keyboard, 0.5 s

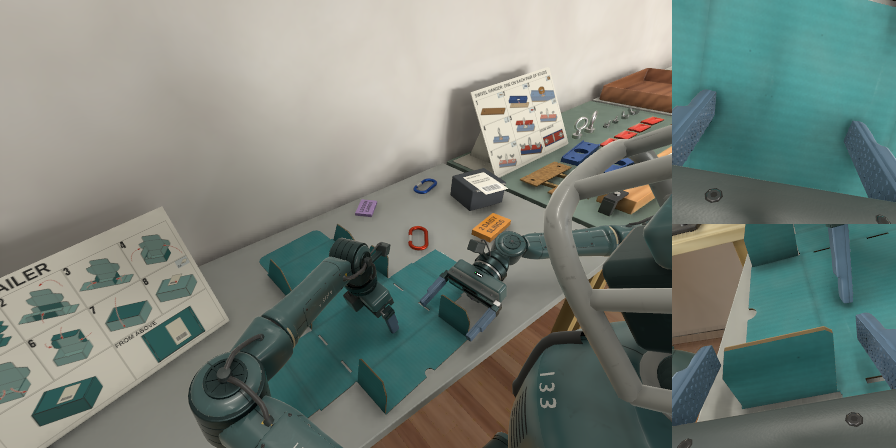R 174 589 457, -75 33 -57, -60 1 80, 106. L 31 616 503, 22 96 17, 59 0 -81, 100. Base. Camera 633, -6 59 81, 100 10 0

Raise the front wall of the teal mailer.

R> a7 w10
